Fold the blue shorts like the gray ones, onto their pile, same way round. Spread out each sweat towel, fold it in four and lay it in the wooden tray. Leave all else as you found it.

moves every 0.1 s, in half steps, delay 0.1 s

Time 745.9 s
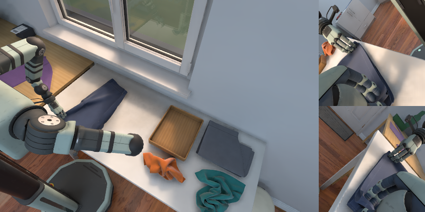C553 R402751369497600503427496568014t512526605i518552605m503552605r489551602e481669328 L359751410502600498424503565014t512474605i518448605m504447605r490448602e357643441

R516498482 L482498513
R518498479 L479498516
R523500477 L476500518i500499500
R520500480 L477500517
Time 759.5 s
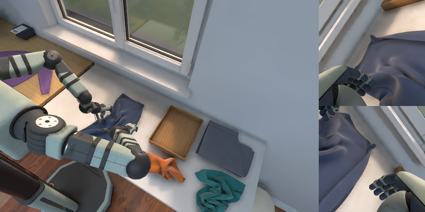C553 R470736376500600500550500587067t513500605i518579605m503579605r489579602e488647301 L435739408500600500436500423055t513494605i517427606m503427605r490426602e383645421

L496512499
L496516501e494520500
L497520500e490530501
L497522500e492528500
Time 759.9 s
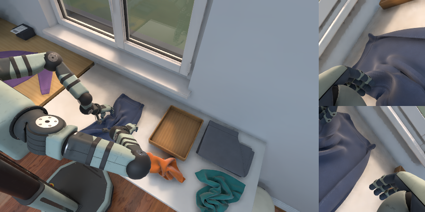C553 R470736376500600500550500587067t513500605i518579605m503579605r489579602e488647301 L435742408500600500436500423055t513494605i517427606m503427605r490426602e382647421

L496522501e496522496
L496522501
L497520500
L499516499
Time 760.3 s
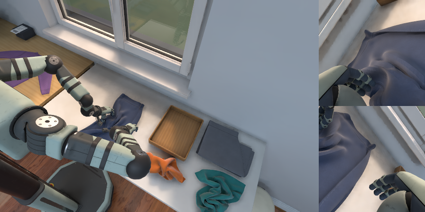C553 R470736376500600500550500587067t513500605i518579605m503579605r489579602e488647301 L435747408500600500436500423055t513494605i517427606m503427605r490426602e381652420

L497512500
L497510500
hold
hold
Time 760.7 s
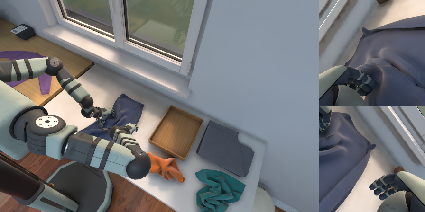C553 R470736376500600500550500587067t513500605i518579605m503579605r489579602e488647301 L435750408500600500436500423055t513494605i517427606m503427605r490426602e381654419

hold
Lt500497500i500502500m500503500r500503500
Lt500496500i500501500m500501500r500506500
Lt501482498i500509499m500505499
Lt500499500i500501500m500502500r500501500
Lt500493500i500504500m500504500r500501500
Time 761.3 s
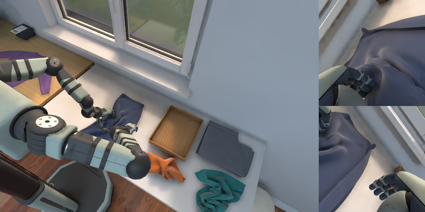C553 R470736376500600500550500587067t513500605i518579605m503579605r489579602e488647301 L435750408500600500436500423047t513489605i517430606m503429605r490431602e381654419

Lt500507500i501497500m500499500r500498500
Lt500505500m500499500r500499500
hold
hold
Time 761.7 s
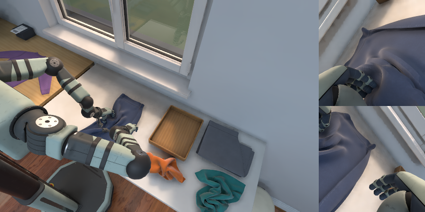C553 R470736376500600500550500587067t513500605i518579605m503579605r489579602e488647301 L435750408500600500436500423045t513488604i518431605m503431605r490430602e381654419

hold
Lt500497500i500503500m500503500r500503500
Lt500492500i499504500m500502500r500506500
Lt500498500i500501500m500501500r500501500
Lt500496500i500502500m500501500r500502500
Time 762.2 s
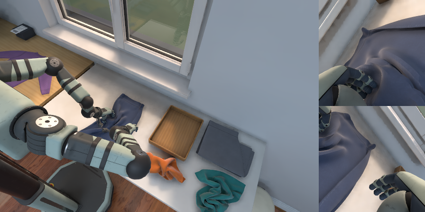C553 R470736376500600500550500587067t513500605i518579605m503579605r489579602e488647301 L435750408500600500436500423042t513487605i518433605m503432605r490434602e381654419

Lt501488498i500508499m500505499r500504500
Lt501484497i500510499m500506499
Lt502476493i499515497m500509498r500506500
Lt501483495m500508499r500506500
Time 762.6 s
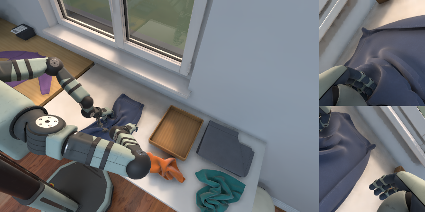C553 R470736376500600500550500587067t513500605i518579605m503579605r489579602e488647301 L435750408500600500436500423024t513475603i518440604m503437604r490437602e381654419

Li500509499m500507500r500506500
Lt500499501i500503501r500506500
Lm500503500r500505500
Lt500502502i500501500m500503500r500505500
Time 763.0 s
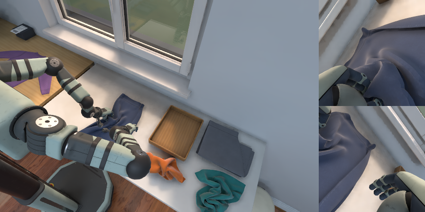C553 R470736376500600500550500587067t513500605i518579605m503579605r489579602e488647301 L435750408500600500436500423005t514464600i517449604m503444604r490444602e381654419

Lt500496500i500504499m500504500r500505500
Lt500496499
Lt501487494i500509497m500506499r500503500
Lt502482491i500513496m500507498r500503500
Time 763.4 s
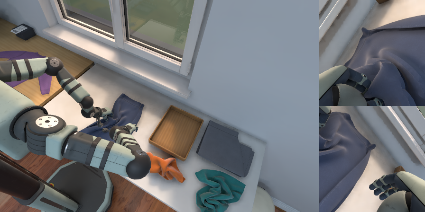C553 R470736376500600500550500587067t513500605i518579605m503579605r489579602e488647301 L435750408500600500436500423002t513464601i517451604m503448604r490449602e381654419

Lt504474484i499518492m501509497
Lt505473482i499520490m501509496r500502500
Lt505472481i497521489m501509496r500503500
Lm500509496
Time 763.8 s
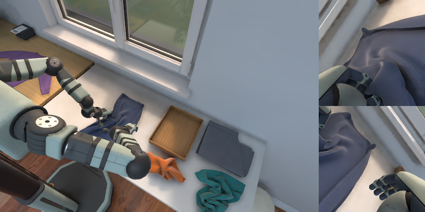C553 R470736376500600500550500587067t513500605i518579605m503579605r489579602e488647301 L435750408500600500436500423000t514459600i519451604m504453603r490452602e381654419

Li498522489r500503500
Lt505473481i497523489m500510496
Li497524488r500502500
hold
Lt506472480i498525487m502510495r500502500
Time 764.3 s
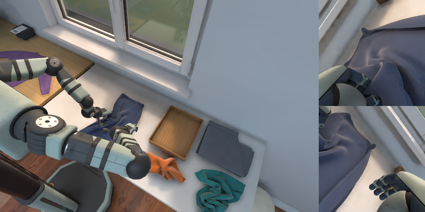C553 R470736376500600500550500587067t513500605i518579605m503579605r489579602e488647301 L435750408500600500436500423000t513459600i519451605m502455603r489455603e381654419

hold
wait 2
Li498526487
L497498500
L496494501
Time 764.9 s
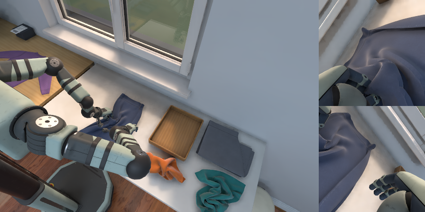C553 R470736376500600500550500587067t513500605i518579605m503579605r489579602e488647301 L435750408500600500436500423000t514458600i518451605m504455604r489457603e381654419

L494486503t505471479
L493480504m500510495r500501500
L492480508
L489484511m500511495
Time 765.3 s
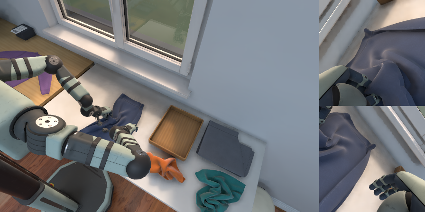C553 R470736376500600500550500587067t513500605i518579605m503579605r489579602e488647301 L434747409500600500436500423000t514458600i518451605m505454604r489457603e381653421

L486492511i498527486
L484496513500502500500m499511494
L483498514
L483498514500502500500t505470478r500501500
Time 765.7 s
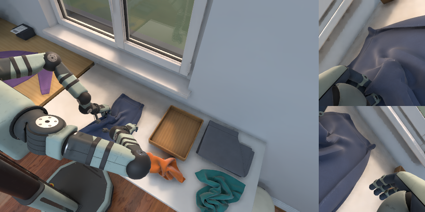C553 R470736376500600500550500587067t513500605i518579605m503579605r489579602e488647301 L431746412500600500435500424000t514458601i518451606m503455604r489458603e379650423

L483498514500502500500
L480500517500502500500i498528485
L480500517500502500500
L479500518500502500500
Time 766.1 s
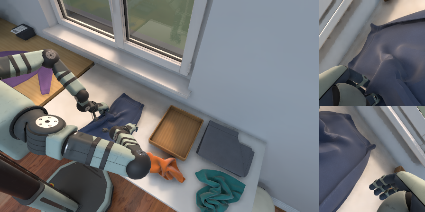C553 R470736376500600500550500587067t513500605i518579605m503579605r489579602e488647301 L428746415500600500434500425000t513458600i518450606m501456604r489459603e376649427

L476500518500504500500
L476500521
L476500521500502500500
L475502523500502500500
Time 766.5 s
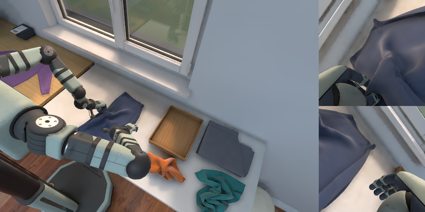C553 R470736376500600500550500587067t513500605i518579605m503579605r489579602e488647301 L424746419500600500433500426000t513458600i519451606m501456604r489459603e373646430

L473502521
L473502521500502500500
L476502518
L482502516500502500500
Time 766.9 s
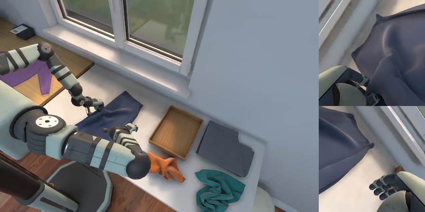C553 R470736376500600500550500587067t513500605i518579605m503579605r489579602e488647301 L419747424500600500431500427000t513458600i519451606m501456604r489459603e370644433

L486500511
L492500506
hold
hold
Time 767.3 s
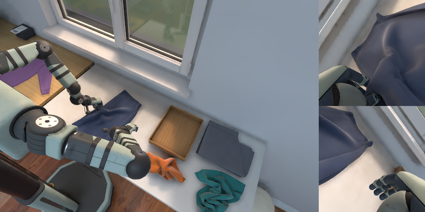C553 R470736376500600500550500587067t513500605i518579605m503579605r489579602e488647301 L417748426500600500431500428000t513458600i519451606m501456604r489459603e368643435

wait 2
R490498504
R482498510500498500500i500499500m500499500
R472498514500494500500t500503500i500498500
R465500518500492500500t500500499i500499500
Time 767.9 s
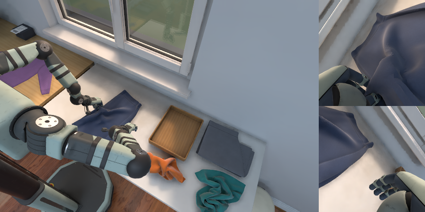C553 R468736377500600500549500587067t513500605i518579605m503579605r489579602e488648302 L417748426500600500431500428000t513458600i519451606m501456604r489459603e368643435

R459500521499492499500t500502500i500499500m500499500
R455500523499492499500t500499500r500499500
R455500523500490500500
R456500524500490500500
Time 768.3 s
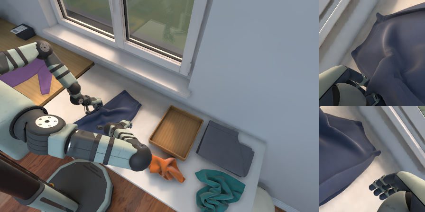C553 R460736382500600500544500590064t513501604i518578605m503578605r489579602e489651309 L417748426500600500431500428000t513458600i519451606m501456604r489459603e368643435

R458502523501492499500e499520533
R459502521501492499500t500501500e496522530
R460504520500490500500 Le492506506
R462504521500490500500
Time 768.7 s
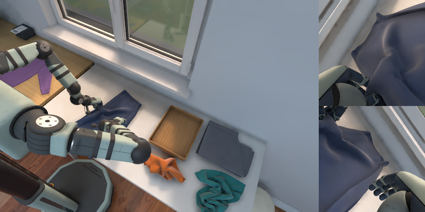C553 R452737387500600500538500593065t513500605i518578605m503578605r489578602e488655316 L417748426500600500431500428000t513458600i519451606m501456604r489459603e368643435

R460508523500494500500
R458516523500496500500
R460526523500496500500 L497498500
R467532521500496500500
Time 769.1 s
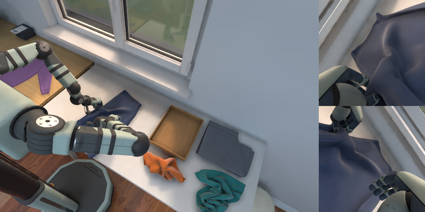C553 R443739392500600500533500594064t513501605i518578605m503578605r489578602e487659325 L417748426500600500431500428000t513458600i519451606m501456604r489459603e367644435

R479540513501498501500
R490542504503498503500
R497536500501502504500e490518501
R500526497501508504500
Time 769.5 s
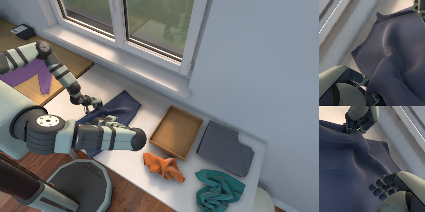C553 R439747395499600501531500595064t513501605i518578605m503578605r489578602e484664331 L417748426500600500431500428000t513458600i519451606m501456604r489459603e367644435

R503512494501514501500
R506504494501520501500
R511500492500522500500
R516498487500522500500
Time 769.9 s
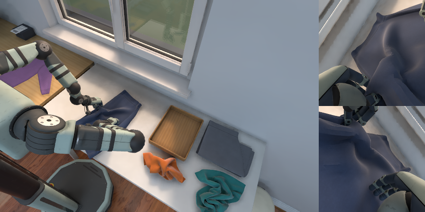C553 R440751394497600502540500592064t513501605i518578605m503578605r489578602e482667331 L417748426500600500431500428000t513458600i519451606m501456604r489459603e367644435

R521498484501522499500
R524500482501522499500
R524500482500520500500
R524498484500518500500
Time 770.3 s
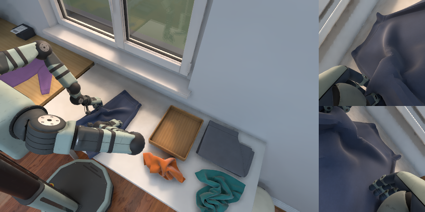C553 R445751391497600502555500584064t513501605i518578605m503578605r489578602e483667328 L417748426500600500431500428000t513458600i519451606m501456604r489459603e367644435

R520498486500514500500
R514498489500510500500
R507498493
hold
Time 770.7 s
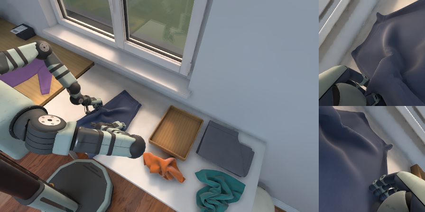C553 R449751389497600503563500577064t513501605i518578605m503578605r489578602e483666325 L417748426500600500431500428000t513458600i519451606m501456604r489459603e367644435

hold
hold
R497504497
R497508497e496510499
R497510500
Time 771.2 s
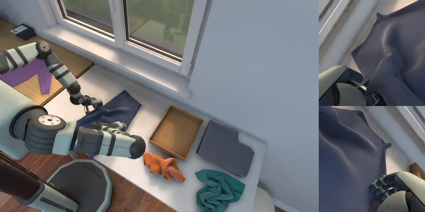C553 R450751388497600503564500577064t513501605i518578605m503578605r489578602e483666325 L417748426500600500431500428000t513458600i519451606m501456604r489459603e367644435

R497508500
hold
R497504497
hold
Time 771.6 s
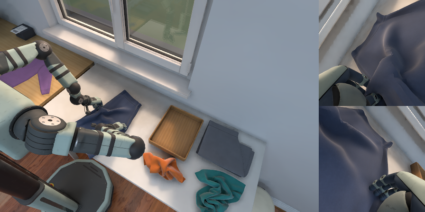C553 R450753388497600503564500577064t512501605i518577605m503577605r489578602e483667324 L417747426500600500431500428000t513458600i519451606m501456604r489459603e367644435

R497504500499500499500
hold
R497504497
Rm500500501
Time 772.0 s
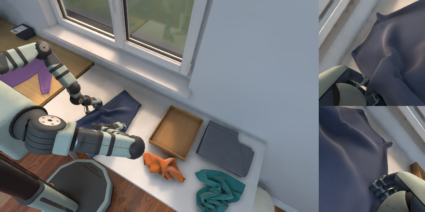C553 R450753388498600503564499577064t512501605i518577605m503577605r489578602e483668325 L417748426500600500431500428000t513458600i519451606m501456604r489459603e367644435

hold
Rt501502500i500499500m500498501r500498500
Rt501506500i500497500m500498500r500495500
Rt501518500i500490501m500494500r500494500
Rt502530497i500483500m500490499r500494500
Rt502533494i500481498m500488499r500495500
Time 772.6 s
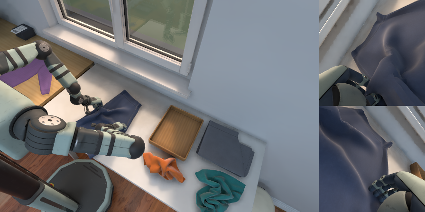C553 R450753389498600503564499577054t513508605i518573606m503575605r489574602e483668325 L417748426500600500431500428000t513458600i519451606m501456604r489459603e367644435

Rt502524494i500483497m500489499r500494500
Rt501511496i500487497m500491499r500494500
Rt499498500i500495499m500497500r500496500
Rt498485504i500504501m500504501r500501500
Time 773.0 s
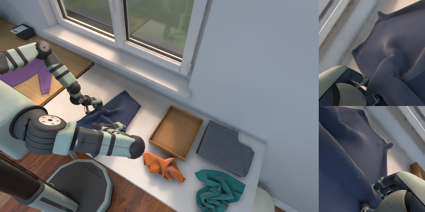C553 R450753389498600503564499577015t514533600i518559604m503561604r489567602e483668325 L417748426500600500431500428000t513458600i519451606m501456604r489459603e367644435

Rt498477504i500510501m500509502r500504500
Rt499477503i500511501m500509501
Rt499481501i500510500m500508501r500503500
R499506499t499485500i500508500m500506501
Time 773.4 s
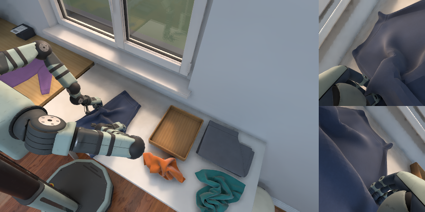C553 R450753388498600503564500577042t513513604i518567605m503568605r489570602e483668325 L417747426500600500431500428000t513458600i519451606m501456604r489459603e367644435

Rt499489500m500505501
hold
Rt500501500i500500501m500501500r500497500
Rt501518499i500491500m500496500r500495500
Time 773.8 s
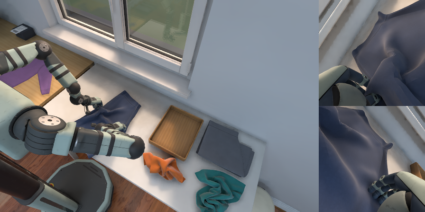C553 R450753389498600503564500577056t512503605i518572605m503571605r489571602e483668325 L417747426500600500431500428000t513458600i519451606m501456604r489459603e367644435

Rt502535494i499482498m500491499r500495500
Rt504547484i499473494m500486497
Rt504540483i499474493m500485497r500495500
Rt502520491i500482495m500488498r500493500
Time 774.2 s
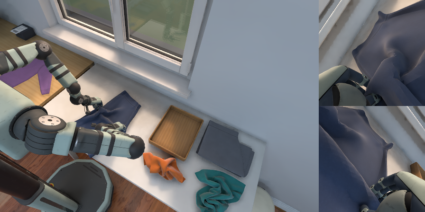C553 R450753389498600503564500577008t514538598i517555604m504560603r489566602e483668325 L417748426500600500431500428000t513458600i519451606m501456604r489459603e367644435

Rt500502500i500488497m500493500r500490500
Rt500496504i500492499m500496501r500489500
Rt499494504i500494499
Rt499491505i500498500m500500501r500498500
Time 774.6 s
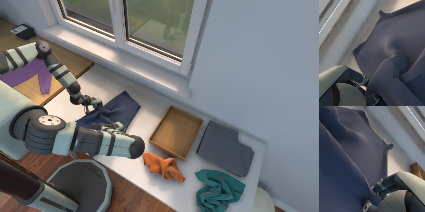C553 R450753389498600503564499577003t515539599i517554604m503554604r489555602e483668325 L417747426500600500431500428000t513458600i519451606m501456603r489459603e367644435

Rt498485504i501505501m500506501r500506500
Rt498481503i501509501m500509501r500510500
Rt498482502i501510501m500509501r500509500
Rt499485502i500510501m500508501
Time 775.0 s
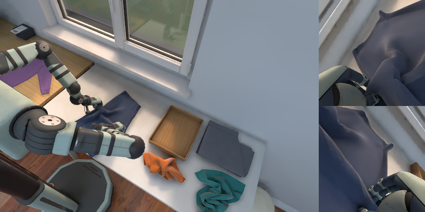C553 R450753389498600503564499577022t513524603i518557605m503559604r489560602e483668325 L417747426500600500431500428000t513458600i519451606m501456603r489459603e367644435

Rt499488501i500508501m500506501
Rt499491501m500505501
Rt499492500i500505500m500504501
Rt500501500i500501500m500501501r500497500
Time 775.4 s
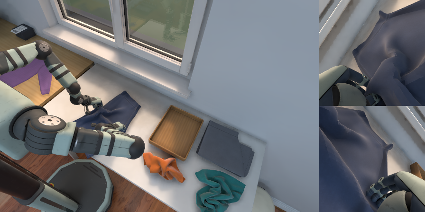C553 R450753389498600503564500577037t512514605i517563605m503564605r489563602e483668325 L417748426500600500431500428000t513458600i519451606m501456603r489459603e367644435

Rt501511499i500495500m500498500r500494500
Rt502524495i500487498m500494499
Rt504535487i500480494m500490497
Rt504537482i499477492m500488497r500497500
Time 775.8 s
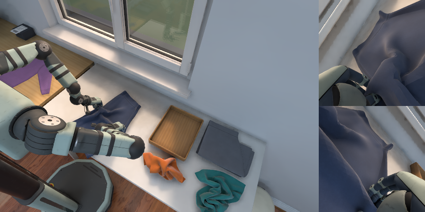C553 R450753389498600503564500577019t513527603i517557605m503560604r489558602e483668325 L417748426500600500431500428000t513458600i519451606m501456603r489459603e367644435

Rt502521490i499484495r500496500
Rt501509497i500490497m500496500r500496500
R499504496t500502500i501493498m500498500r500496500
Rt500501501i501493499r500496500
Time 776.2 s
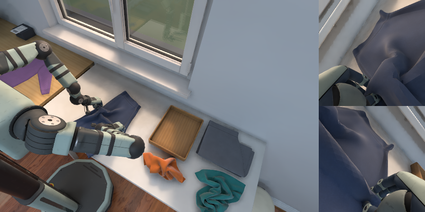C553 R450753389498600503564500577003t514538600i517553604m503554604r489554603e483668325 L417747426500600500431500428000t513458600i519451606m501456603r489459603e367644435

Rt499497502i500496500m500499501r500498500
Rt498489504i500505501m500502501r500501499
R496506496t499492503i500502500r500501499
Rt500500501i500499500m500501501r500498500
Rt501508498i500495499m500499500
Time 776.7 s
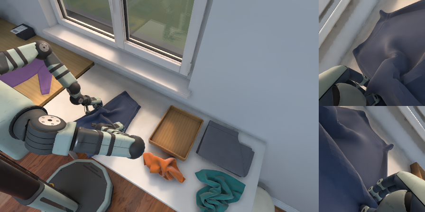C553 R450753389498600503564499577011t513531603i518554604m503555604r489553602e483668325 L417747426500600500431500428000t513458600i519451606m501456603r489459603e367644435

Rt501515494i500491498m500496499
Rt503524488i499485495m500493498
Rt504527484i499481493m500492497
Rt505531479i499479490m501490496
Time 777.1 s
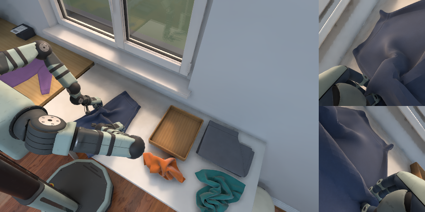C553 R450753389498600503564499577004t514536602i518552604m503553604r489551603e483668325 L417748426500600500431500428000t513458600i519451606m501456603r489459603e367644435

Rt505532478i499477490m501490496r500498499
Ri499477489m501489496
Rr500497500
Rt505533477i498476489m500488495
Rr500497500
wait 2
R499504496i499475488r501497499 L497496500
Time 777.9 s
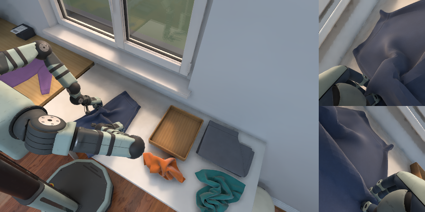C553 R450753389498600503564499577002t514537602i517552605m503552604r489550603e483668325 L417747426500600500431500428000t513458600i519451606m501456603r489459603e367644435

R499498496m501488495 L497494500
R499492496 L496492501
R499484496t505533476 L494490503
R500478497 L493486504
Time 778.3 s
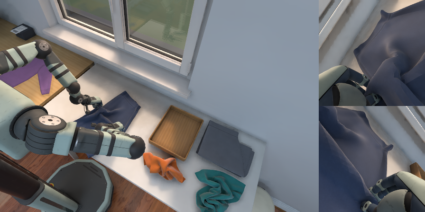C553 R450752388498600502564500577002t515537602i518552605m504551604r490549603e483667324 L416746426500600500431500428000t513458600i519451606m501456603r489459603e366643436

R501476496 L493484504
R499476496 L493486504
R499476496 L493486504
R500476497 L493486504
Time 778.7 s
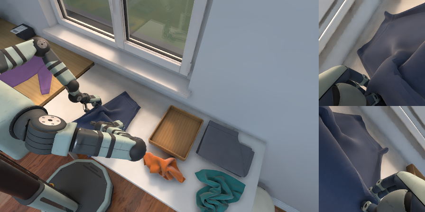C553 R450747388498600502564500577002t515537602i518552605m504551604r490548603e484665322 L415744427500600500431500428000t513457600i519451606m501457603r489459603e365641437

R501476496 L493486504
R501476496t505534476 L493486504
R500480497 L494488503
R500484497m500488495 L494492503
